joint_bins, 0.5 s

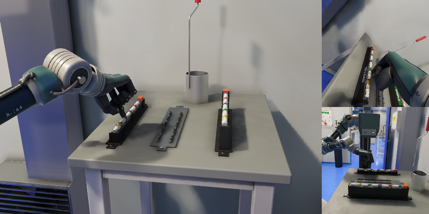R joints 27 40 -38 116 67 -50 -41, 495 -11 929, 38 25 -89, 15 93 33, 0, tips 21 44 81, 18 47 124, 6 44 75, -10 40 66, -22 38 60. Torso joints 723. Base. Camera 625 -781 1214, -4 94 -33, 100 4 -3

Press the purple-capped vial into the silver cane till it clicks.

135 106 116 121 104 125 141 0 128 128 128 128 128 128 128 128 128 128 128 128 128 128 128 128 128 128 128
